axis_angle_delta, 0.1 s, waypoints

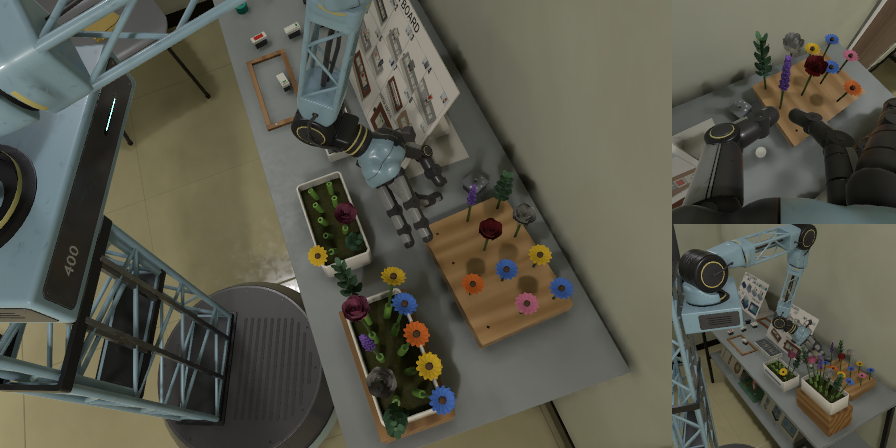R 603 251 174, 75 -21 -63, -24 -97 5, 12, tips 0 -19 175, 30 125 157, 0 16 178, -30 122 160. Camera 568 -251 1094, -16 42 -90, 99 4 -16

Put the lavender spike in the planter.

position: 0.2 -0.1 -0.5; rotation: 0.46 -0.05 0.88 1.0; thumb: 0.0 0.0 0.0; ring: 0.0 0.4 -0.4
